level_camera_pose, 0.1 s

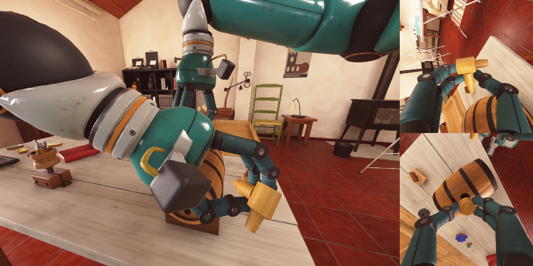R -7 83 282, -2 100 -3, -73 -4 -68, 21, tips 0 -20 145, 12 18 146, -12 19 145. L 66 121 142, 81 57 15, -54 82 -20, 17, tips 0 21 145, 12 -17 146, -12 -10 147. Base. Camera 298, 0 30 95, 100 0 0
R498521321498600497427496432021t500500500i500500500m500500500 L517530286581557515446582480017t500500500i500500500m500500500 B500500500

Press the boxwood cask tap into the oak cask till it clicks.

R498521321498600497427496432006t500530485i500478490m500474487 L514527283588546511455589489002t500478491i500517493m500520490
